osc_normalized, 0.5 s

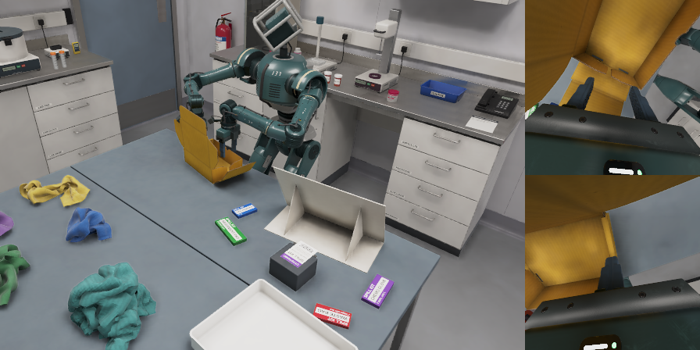R 450 -120 92, -1 -1 -100, 1 -100 1, 0. L 441 122 141, -1 -1 -100, -97 -23 1, 64. Base. Camera 1399 1440 1028, -56 -64 -53, -76 64 4

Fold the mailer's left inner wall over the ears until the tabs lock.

[0.000, 0.000, 0.000, 0.000, 0.000, 0.000, 1.00, 0.011, 0.203, 0.110, 0.000, -0.015, 0.548, -0.16, 0.000, 0.000, 0.000]
